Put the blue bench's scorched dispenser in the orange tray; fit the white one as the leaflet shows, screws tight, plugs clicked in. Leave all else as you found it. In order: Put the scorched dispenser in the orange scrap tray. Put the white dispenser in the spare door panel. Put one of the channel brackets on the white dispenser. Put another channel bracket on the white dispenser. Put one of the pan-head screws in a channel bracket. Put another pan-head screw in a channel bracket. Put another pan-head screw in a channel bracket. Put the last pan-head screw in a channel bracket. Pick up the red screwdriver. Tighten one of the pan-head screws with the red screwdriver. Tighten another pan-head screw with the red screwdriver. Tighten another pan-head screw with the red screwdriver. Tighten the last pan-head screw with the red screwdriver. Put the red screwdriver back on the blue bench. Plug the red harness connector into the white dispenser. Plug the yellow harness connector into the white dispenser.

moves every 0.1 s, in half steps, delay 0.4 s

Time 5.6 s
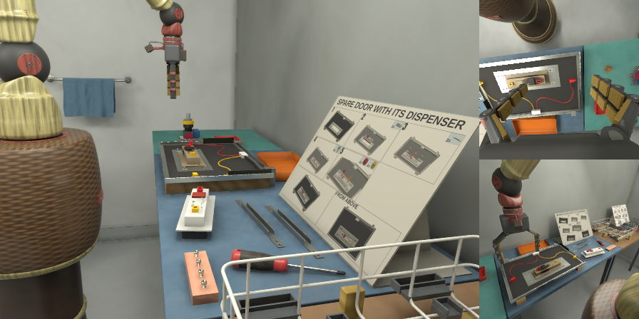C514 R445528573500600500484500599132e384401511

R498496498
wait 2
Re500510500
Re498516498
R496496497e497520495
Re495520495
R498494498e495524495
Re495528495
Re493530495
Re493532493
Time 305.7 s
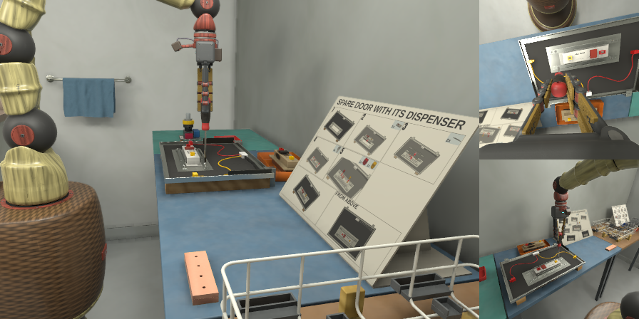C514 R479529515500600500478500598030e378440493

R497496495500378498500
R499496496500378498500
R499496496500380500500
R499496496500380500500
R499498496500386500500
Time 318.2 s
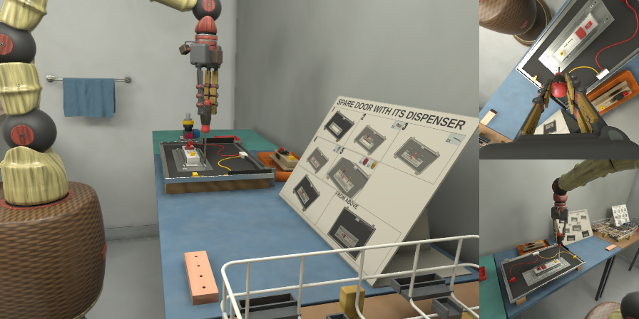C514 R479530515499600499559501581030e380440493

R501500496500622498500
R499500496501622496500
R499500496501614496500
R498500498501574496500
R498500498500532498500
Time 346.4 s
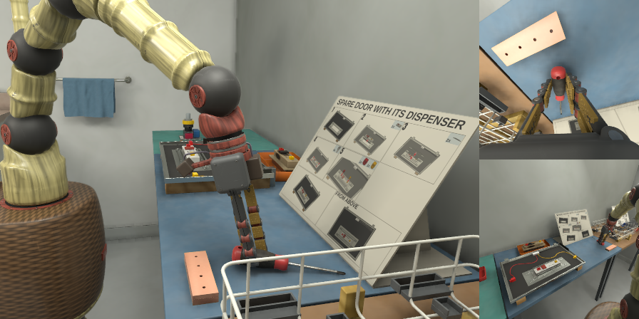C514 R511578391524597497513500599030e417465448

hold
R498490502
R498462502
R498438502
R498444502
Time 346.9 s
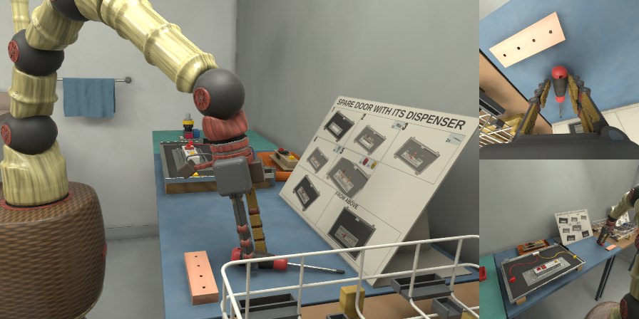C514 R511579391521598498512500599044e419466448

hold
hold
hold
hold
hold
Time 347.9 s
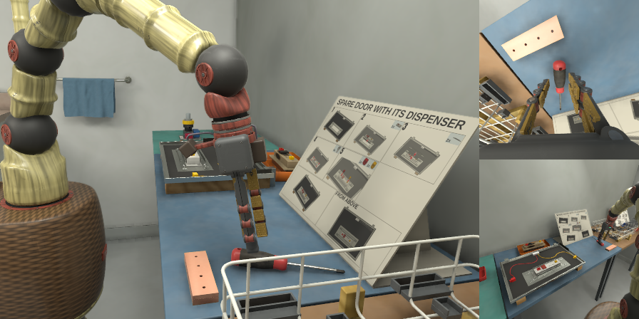C514 R511570391521598498512500599044e417464449

R470472612503466493500
R470474610503466493500
R470472610503468493500
R468472612506468491500
R470472612506466491500
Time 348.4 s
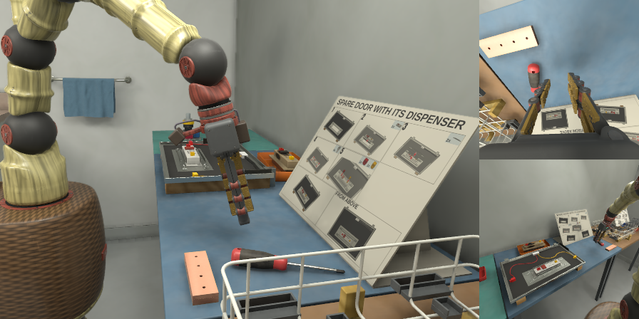C514 R505566412527596504491499600037e406455460

R470472612506466491500
R470472610503466493500
R470474612503468493500
R470474614506466491500
R468478614508466491500
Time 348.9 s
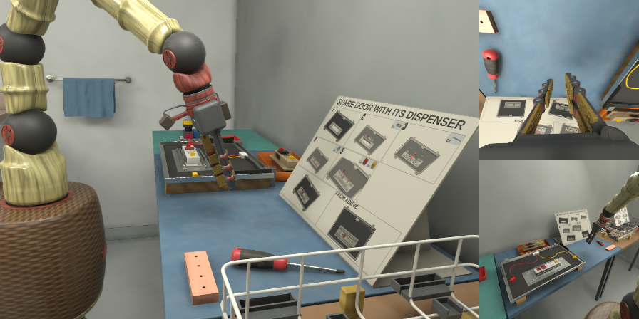C514 R498560440532594514463498593027e393448473

R468484612507466493500
R470490612507466493500
R470494614509466494500
R468496614509466496500
R468496614509466496500
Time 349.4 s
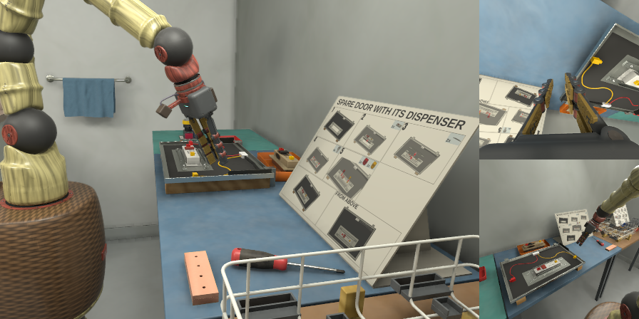C514 R490554469533591526438500578027e380444482

R468498614511466496500
R470498614511466496500
R470500612511466496500
R468502612513466498500
R466504612513466498500
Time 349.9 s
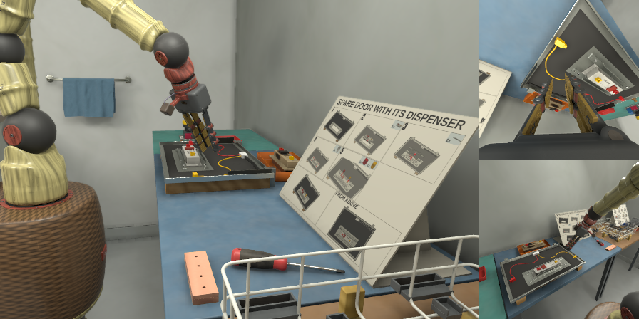C514 R483553498528587540418500557027e373444487

R468504612512466500500
R468504612512466500500
R468504612512466500500
R468504612513466498500
R468504612513466498500
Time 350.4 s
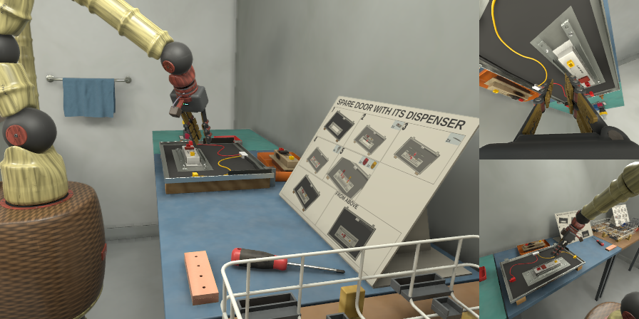C514 R475554527517583554405499531027e373445489

R468504612512466500500
R468504612512466500500
R468504610513466498500
R469504608513468498500
R474502591510472500500
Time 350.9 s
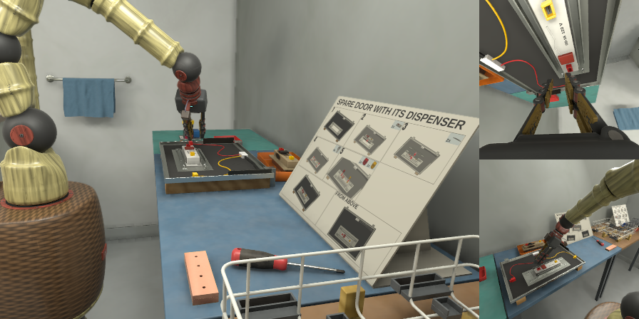C514 R467556555500578563400498502027e381447493

R481500568508478500500
R489498537
R495496513504496501500
hold
Re513492505
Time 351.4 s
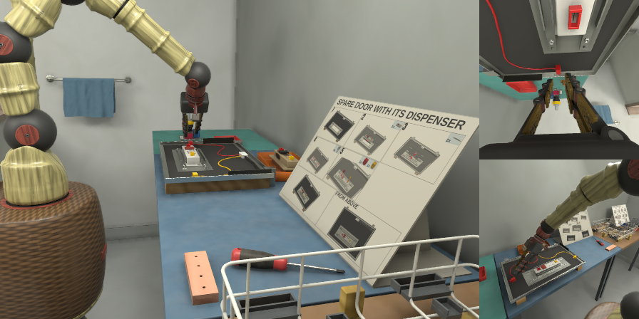C514 R459558583482573566403499474027e391451502

hold
hold
hold
hold
hold
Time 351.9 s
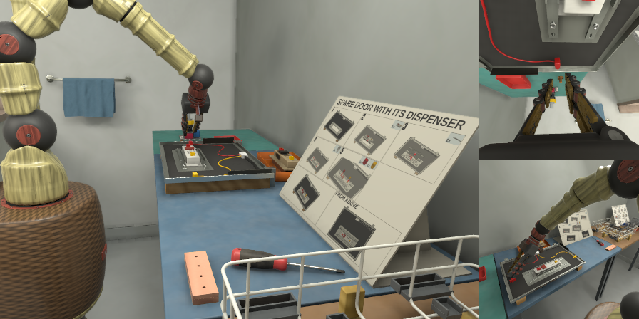C514 R458558588478571567405500469027e394452504

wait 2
R502516492500498500500
R504534489500496500500
R504544491500496500500
R501538494
R498528498
R496516497
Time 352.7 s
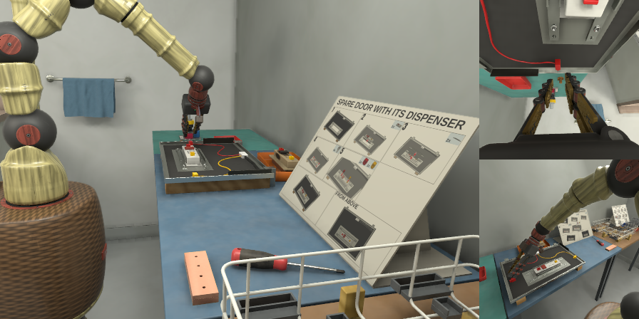C514 R458561587477571567405500468027e395452504

R498506498
hold
hold
R498496498500500500473
R499492496
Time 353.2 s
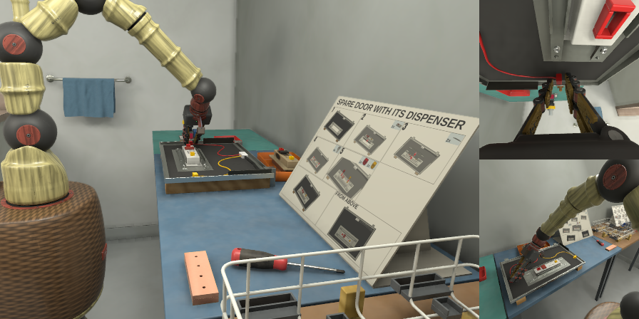C514 R459569587476571567406500467027e400455506

hold
hold
hold
hold
hold
hold
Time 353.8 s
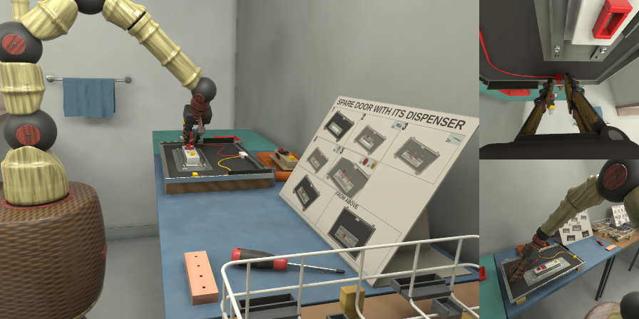C514 R459568586476571567406500467022e400455506

hold
hold
hold
R499496496
R499496494
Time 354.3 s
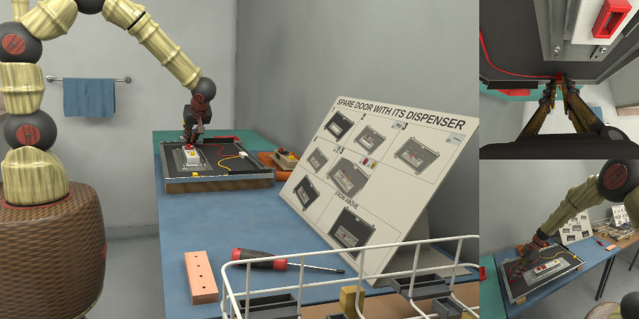C514 R459568586476571567406500467012e400455506

hold
hold
hold
hold
R498494498
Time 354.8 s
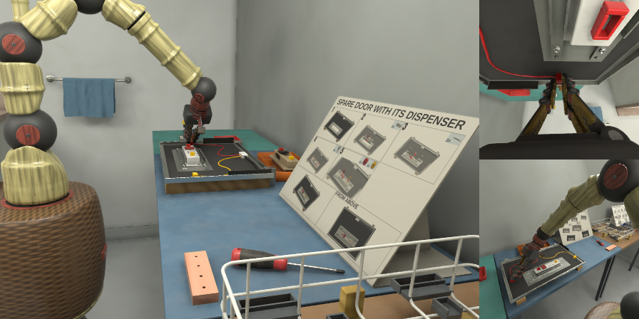C514 R459568586476571567406500467011e400455506

R498480498
R497464495496500497500
R497456483477500491500
R498460471456502485500
R499466463443504481500
R499474461437504480500
R502480460437502480500
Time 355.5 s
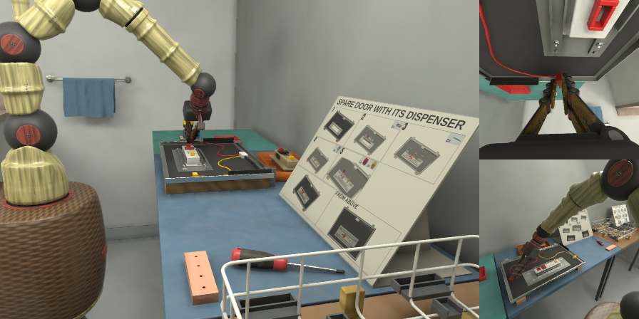C514 R459564585477572565406500467011e398454505

R502482458436502481500
R502484458434504481500
R500484457434504481500
R500484457434504481500
R499484455434504481500
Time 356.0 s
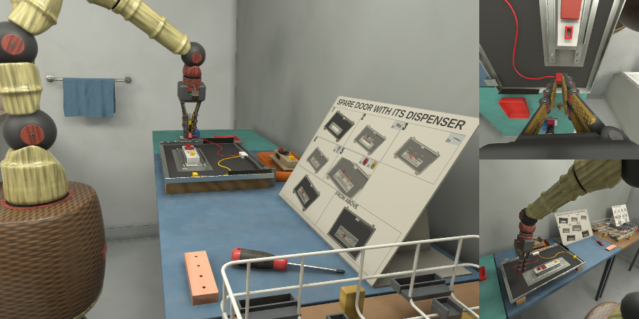C514 R459558576492597522405499469011e387446506

R500484457434504481500
R498484457436502481500
R499490461440502482500
R499494465448502484500
R498498477465502489500
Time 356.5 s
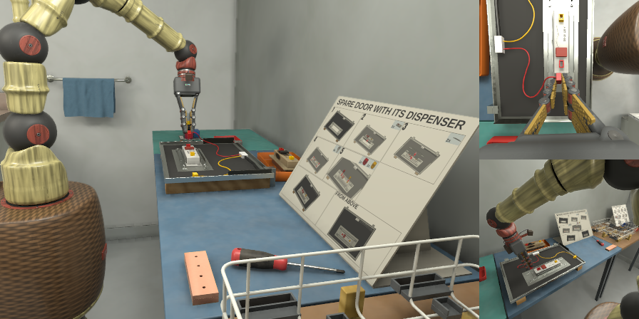C514 R459554566508594466404499474011e388447516

hold
hold
hold
hold
hold
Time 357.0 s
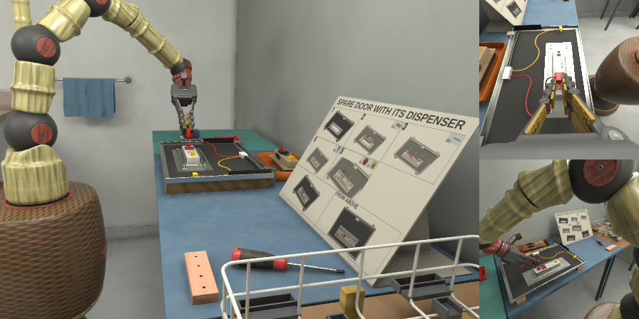C514 R459553559517571432403500476011e392454530

hold
R498498498
hold
R498498498
hold
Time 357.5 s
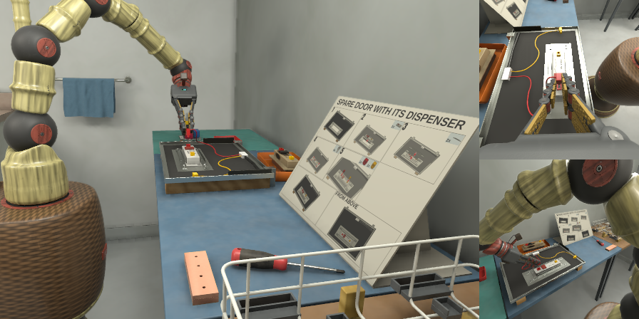C514 R459553558517571431403500476011e392454531

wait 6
R498506502
R497516506
R497520504
R498514502
R498510498
R498508498
R498506498
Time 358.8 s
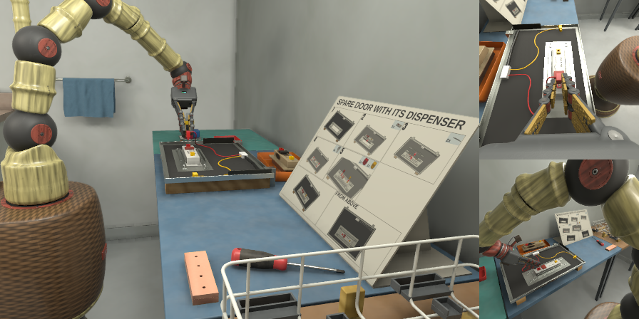C514 R459556559517571431403500476011e393455532

R498506498
hold
hold
hold
hold
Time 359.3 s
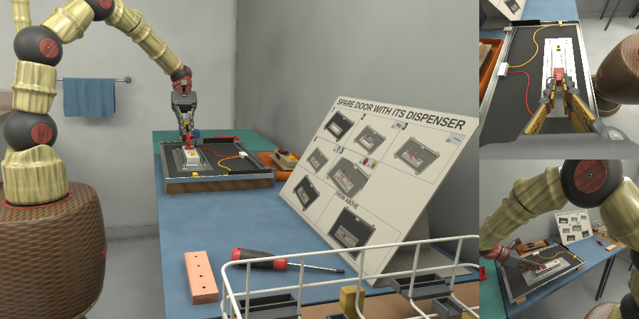C514 R459559560517571432403500476011e394456534

hold
hold
R498496498
hold
hold
R498498498
R498502498
hold
hold
R498498498
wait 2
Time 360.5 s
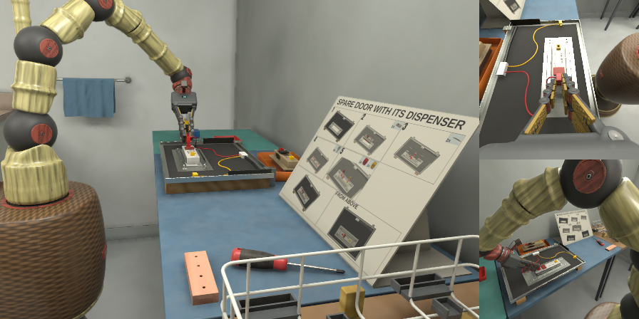C514 R459560559517571431403500476011e394457534

R499494496
R497492495
R499492496
hold
R498498498
R498502498
R498504498
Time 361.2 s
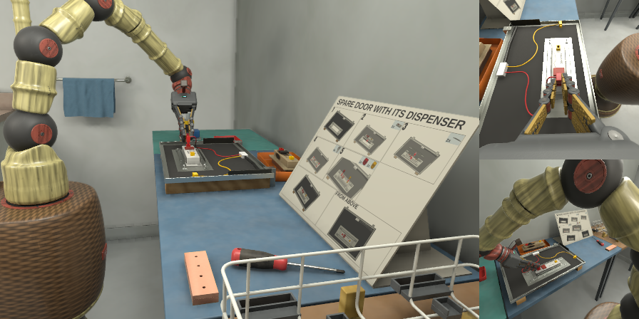C514 R459559559517571432403500476011e394456534

R498506498
R499510496
R499516494
R500518492
R500522492
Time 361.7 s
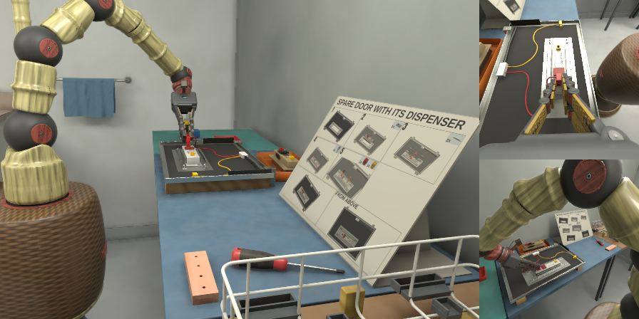C514 R459560559517571431403500476011e394457534

R500522492
R500518492
R499512494
R499506496
R499504496
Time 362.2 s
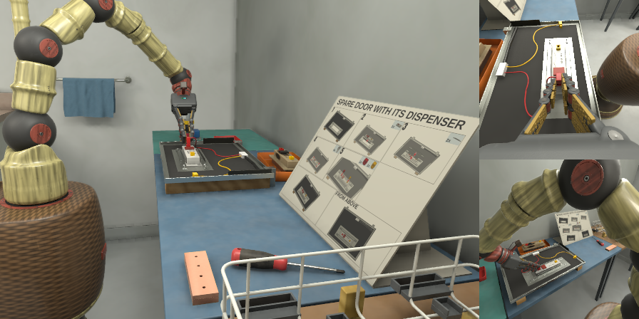C514 R459561559518569430403501476011e395457535

hold
hold
R499512494
R500520492
R500526490
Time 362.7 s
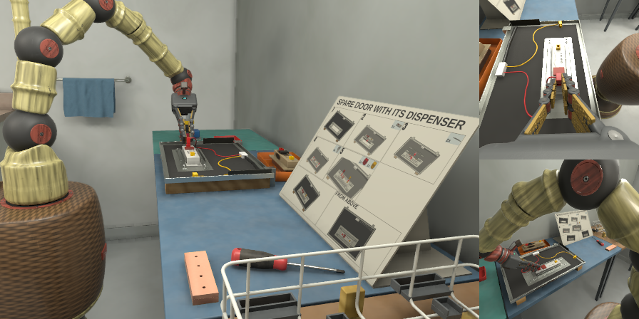C514 R459561559517570431403500476011e395457535

R500532488
R501534486
hold
hold
R500524488
R500512492
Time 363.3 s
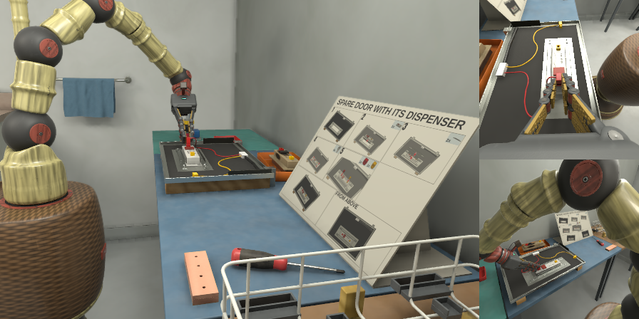C514 R459561559518569430403501476011e395458536

R497498495
R497496495
hold
hold
R497496495502500500513
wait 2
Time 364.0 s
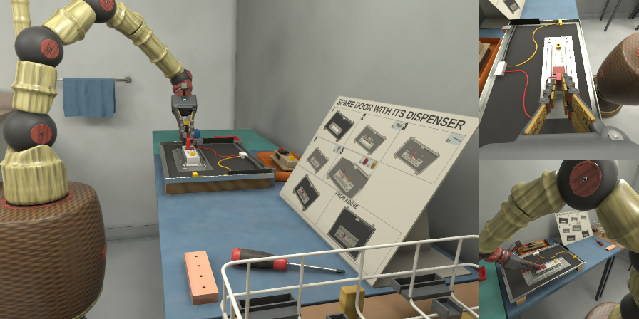C514 R459562559517570431403500476011e395457535

R498498498
hold
hold
R498492500
R495472503
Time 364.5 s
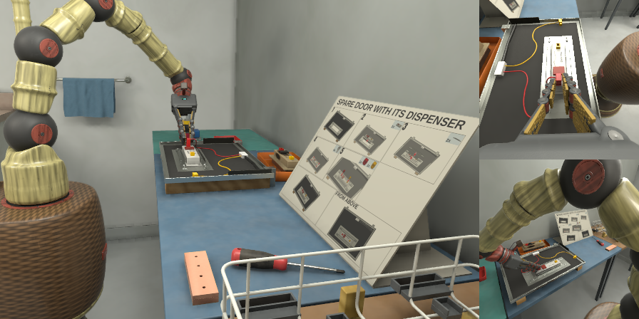C514 R459561559517571432403500476018e394457534

R495454507506500501500
R498454500525500507500
R502468488547500511500
R504480478559500513500
R505486476560500516500
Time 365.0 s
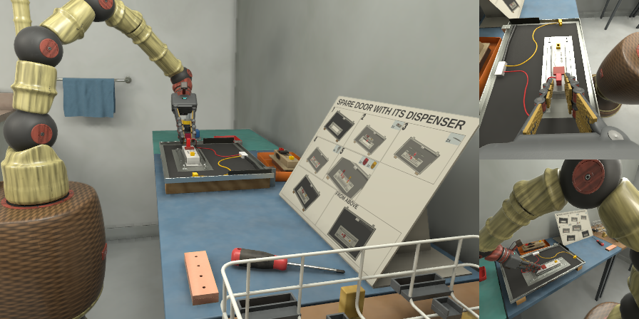C514 R459560559517571432403500476024e394456534

R504488480560500516500
R503488482558500515500
R503488484549502512500
R503490486537502509500
R502494492522500504500
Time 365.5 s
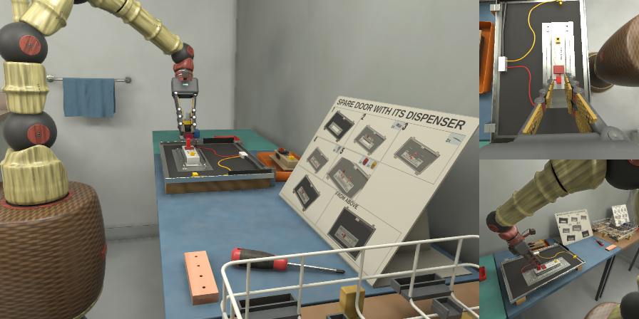C514 R460553557509592463403500476024e386446514

R499496496
hold
hold
R499498496498500500476
R499502496
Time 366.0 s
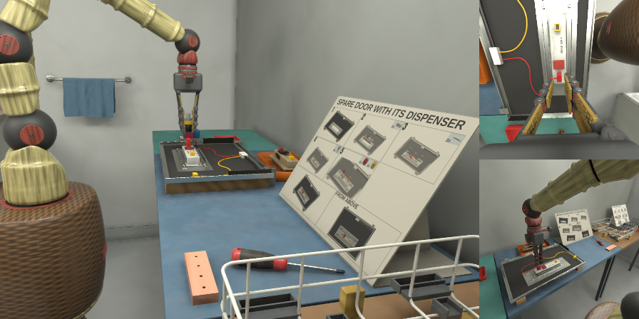C514 R461551554500600500403500476024e380443501

R498504498500500500500
R498506498
R498508498
R496512497
R496514497
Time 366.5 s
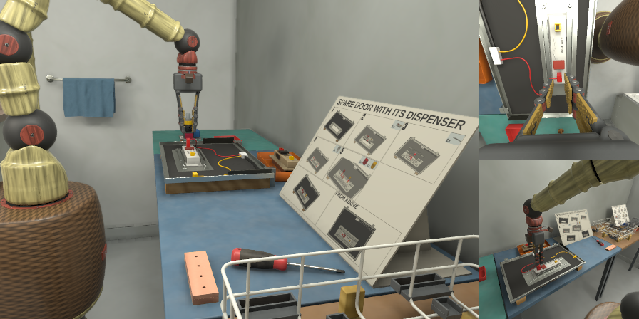C514 R461552554500600500403500476024e380443501

R498514498
R498514498
R498516498
R498516498
R498518498
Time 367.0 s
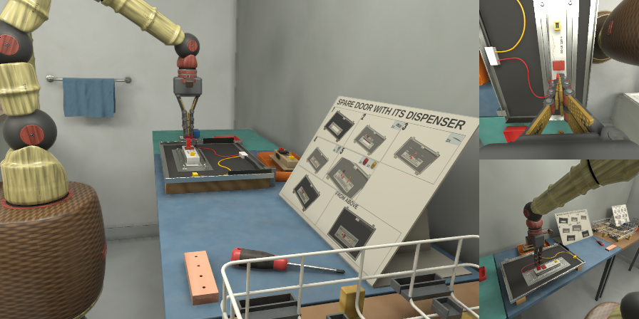C514 R461555554500600500403500476000e380443501

R498524498
R498530498
hold
hold
R498514498500500502517
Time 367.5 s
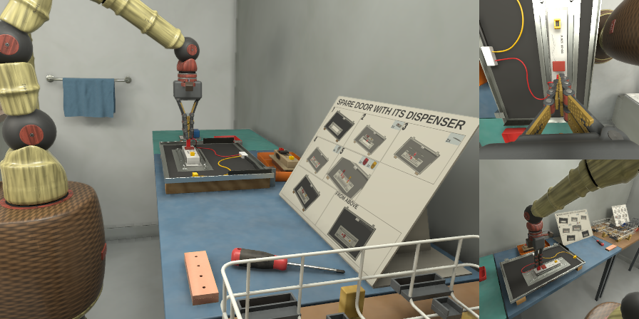C514 R461558554500600500403500476000e382444502

R499496494
R503480476
R507466453
R509474422500498498500
R513494401500496498500
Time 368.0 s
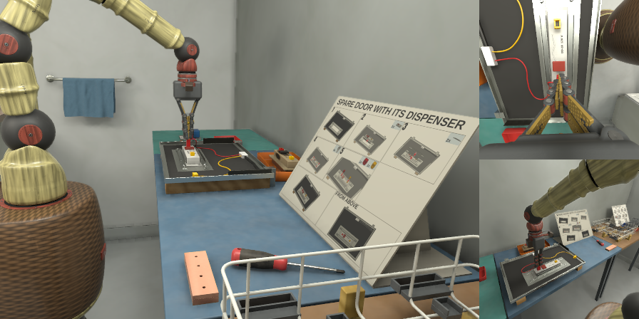C514 R461558554500600500403500476000e382444502

R517510389
R521512390500498500500
R521512390498498500500
R519512390498496500500
R519512390
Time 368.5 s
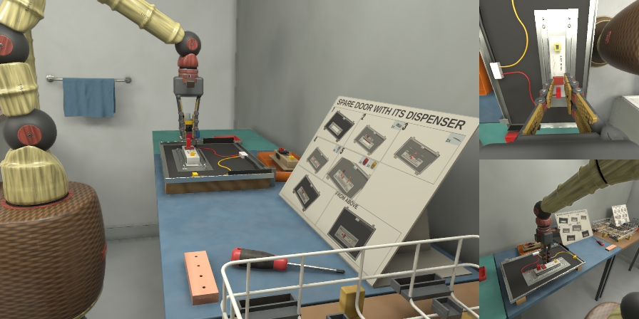C514 R463554540500600500403500474023e378443497

R519512390498498500500
R521514390496498499500
R519514392496496499500
R516510407
R513506431
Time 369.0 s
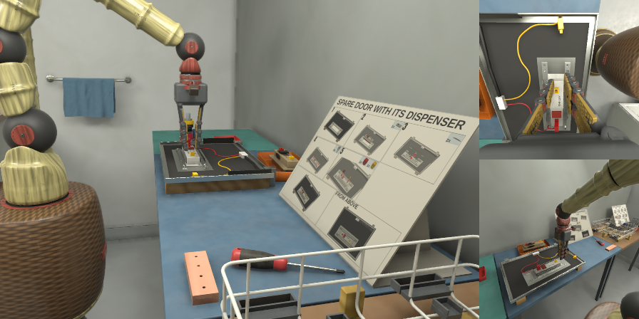C514 R469558513499600501404500472023e377443492

R507502463
R503498486
hold
hold
R498498500
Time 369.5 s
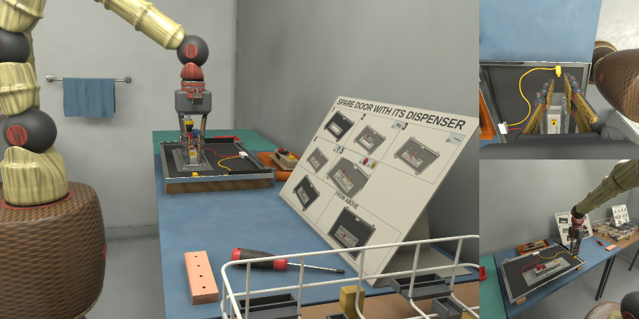C514 R473561489499600501405500470023e381443489

hold
hold
R498500500
hold
hold
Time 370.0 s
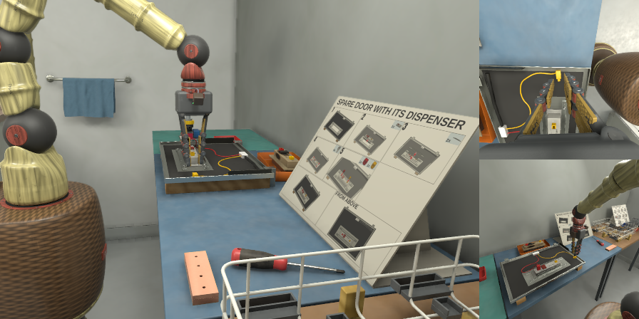C514 R474561487500600500405500470023e382443489

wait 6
R500514500500496500500
R500532502500492500500
R500542502
R500534500
R498518498
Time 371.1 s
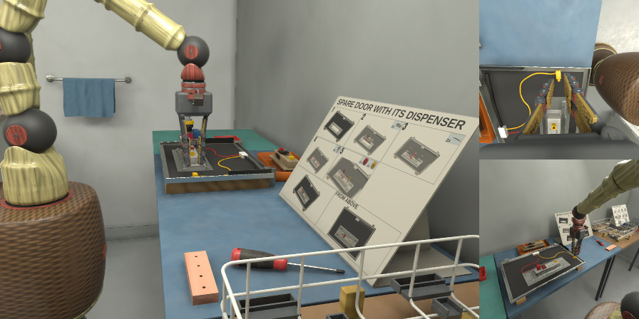C514 R474562487500600500405500470023e382443489

hold
hold
R498498500
R498498500502500498477
hold
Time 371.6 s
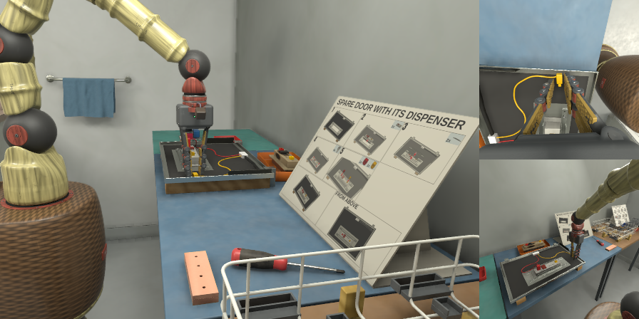C514 R474570487499600500406499467023e386445489

R498496500500500500500
hold
hold
R498498498
hold
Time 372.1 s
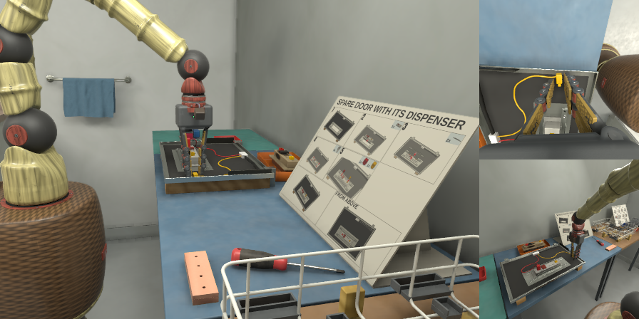C514 R474570487500600501406500467023e386445488

hold
hold
hold
R498496502
R502490513
